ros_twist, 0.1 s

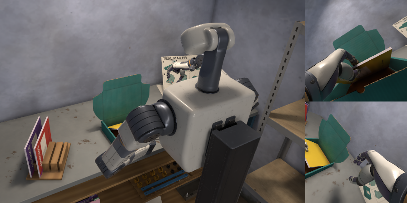R 613 -315 1155, 23 13 -96, 84 48 27, 47, tips 15 16 125, 24 77 125, 7 78 126, -10 40 66, -21 39 59. L 579 -44 945, 82 -17 -55, -56 -1 -83, 1, tips 16 -36 123, 23 -52 125, 9 -53 121, -10 -43 56, -22 -42 51. Base. Camera -527 625 1923, 69 -49 -54, -53 -84 8

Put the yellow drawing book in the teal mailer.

right_twist: {linear: {x: 0.000, y: 0.000, z: 0.000}, angular: {x: 0.00, y: 0.00, z: 0.00}}
right_gripper: {position: 0.048}
right_thumb: {thumb_x: 0.000, thumb_y: 0.000, thumb_z: 0.000}
right_index: {index_x: 0.000, index_y: 0.000, index_z: 0.000}
right_middle: {middle_x: 0.000, middle_y: 0.000, middle_z: 0.000}
right_ring: {ring_x: 0.000, ring_y: 0.000, ring_z: 0.000}
right_little: {little_x: 0.000, little_y: 0.000, little_z: 0.000}
left_twist: {linear: {x: -0.005, y: 0.000, z: -0.017}, angular: {x: -0.01, y: 0.53, z: 0.00}}
left_gripper: {position: 0.000}
left_thumb: {thumb_x: -0.030, thumb_y: 0.170, thumb_z: 0.090}
left_index: {index_x: 0.030, index_y: -0.100, index_z: 0.060}
left_middle: {middle_x: 0.020, middle_y: -0.060, middle_z: 0.040}
left_ring: {ring_x: 0.000, ring_y: 0.000, ring_z: 0.000}
left_little: {little_x: 0.000, little_y: 0.000, little_z: 0.000}
cmd_vel: {linear: {x: 0.000, y: 0.000}, angular: {z: 0.00}}
